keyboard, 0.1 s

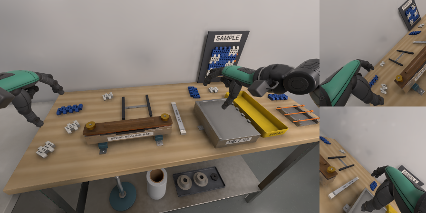R 194 265 404, -20 92 34, -44 -40 81, 85, tips 15 -4 124, 24 94 126, 6 98 125, -10 40 66, -22 39 60. L -284 244 298, 1 94 33, -9 33 -94, 85, tips 15 4 124, 24 -94 126, 6 -98 125, -10 -40 66, -21 -39 60. Base. Head -12 31. Camera 1298, 2 63 78, 100 -3 0

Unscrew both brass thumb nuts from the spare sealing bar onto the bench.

R> a11 f4 s1 k2 e2 l1 x19 thumb 0 4 0 index 0 -4 0 middle 0 -4 0 L> d3 f4 w2 k1 e4 j1 x20 thumb 0 -3 0 index 0 4 0 middle 0 4 0
